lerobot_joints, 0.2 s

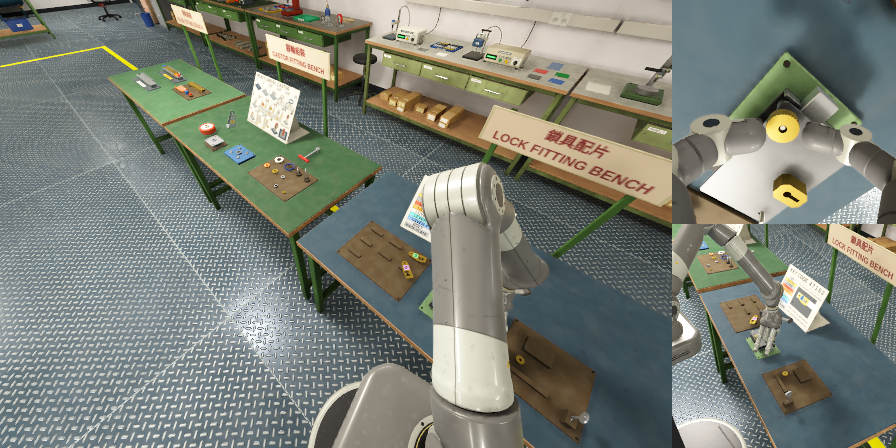R joints -35 54 -50 118 53 50 83, 522 -54 75, 0 0 -100, -90 -44 0, 25, tips 0 -25 158, 30 123 158, 0 23 160, -30 121 160. Torso joints 930. Base. Camera 6 196 902, 55 33 -77, 51 -86 0
{"j1.pos": -35.5, "j2.pos": 54.2, "j3.pos": -50.1, "j4.pos": 117.8, "j5.pos": 53.0, "j6.pos": 49.7, "j7.pos": 82.8, "grip.pos": 17, "thumb_x.pos": 0.0, "thumb_y.pos": -25.3, "thumb_z.pos": 157.8, "index_x.pos": 30.3, "index_y.pos": 123.0, "index_z.pos": 158.4, "middle_x.pos": 0.0, "middle_y.pos": 23.2, "middle_z.pos": 160.3, "ring_x.pos": -30.3, "ring_y.pos": 121.4, "ring_z.pos": 160.1, "t1.pos": 929.6, "forward.pos": 0.0, "left.pos": 0.0, "turn_left.pos": 0.0}

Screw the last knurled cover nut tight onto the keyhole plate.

{"j1.pos": -35.4, "j2.pos": 53.8, "j3.pos": -50.3, "j4.pos": 118.0, "j5.pos": 52.5, "j6.pos": 49.7, "j7.pos": 82.4, "grip.pos": 16, "thumb_x.pos": 0.0, "thumb_y.pos": -25.1, "thumb_z.pos": 157.9, "index_x.pos": 30.3, "index_y.pos": 124.5, "index_z.pos": 157.2, "middle_x.pos": 0.0, "middle_y.pos": 23.7, "middle_z.pos": 160.4, "ring_x.pos": -30.3, "ring_y.pos": 125.2, "ring_z.pos": 157.0, "t1.pos": 929.7, "forward.pos": 0.0, "left.pos": 0.0, "turn_left.pos": 0.0}
